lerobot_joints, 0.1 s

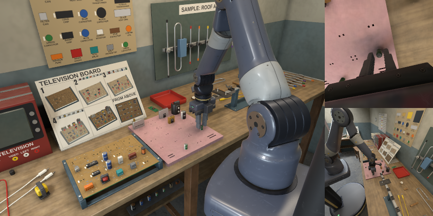R joints 33 44 104 0 32 -17, 382 -209 27, 0 0 -100, -28 -96 0, 24. Torso joints 525. Base. Camera -31 540 564, 57 -67 -47, -78 -63 -4
{"j1.pos": 33.0, "j2.pos": 43.5, "j3.pos": 104.2, "j4.pos": 0.1, "j5.pos": 32.2, "j6.pos": -17.0, "grip.pos": 22, "t1.pos": 524.7, "forward.pos": 0.0, "left.pos": 0.0, "turn_left.pos": 0.0}

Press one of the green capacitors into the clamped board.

{"j1.pos": 33.1, "j2.pos": 44.8, "j3.pos": 104.1, "j4.pos": 0.1, "j5.pos": 31.0, "j6.pos": -17.1, "grip.pos": 22, "t1.pos": 524.7, "forward.pos": 0.0, "left.pos": 0.0, "turn_left.pos": 0.0}
